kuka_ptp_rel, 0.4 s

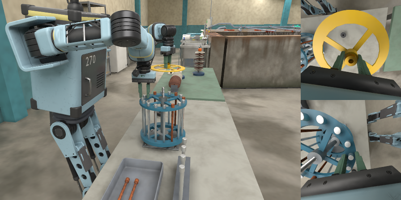R joints 108 7 -111 108 93 -68 8, 322 22 233, 0 0 -100, -100 -2 0, 26. L joints 94 68 -81 112 91 -96 25, 393 361 325, -1 0 -100, 33 95 0, 37. Torso joints 517. Base. Camera 560 -950 571, -20 92 -34, 98 20 -1

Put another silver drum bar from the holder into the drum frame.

R: PTP_REL {A1 0.47, A2 0.22, A3 0.52, A4 0.26, A5 0.55, A6 -0.44, A7 -0.09}
R: GRIP(28.0)
L: GRIP(27.8)
